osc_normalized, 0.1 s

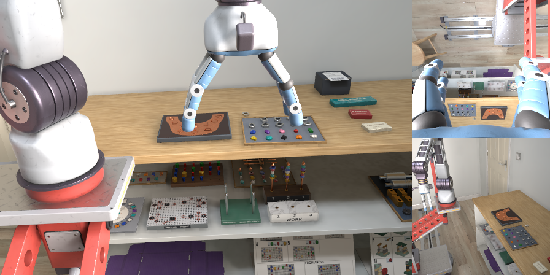R 96 -362 328, 0 0 -100, 0 100 0, 126, tips 18 -74 147, 18 74 147, -18 74 147, -18 -74 147. Base. Camera -352 -320 518, 89 2 -45, -1 -100 -5

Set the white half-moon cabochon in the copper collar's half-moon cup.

[0.000, 0.000, 0.000, 0.000, 0.000, 0.000, -1.00, 0.000, 0.000, 0.000, 0.000, 0.000, 0.000, 0.000, 0.000, 0.000, 0.000, 0.000, 0.000, 0.001, -0.172, 0.000]
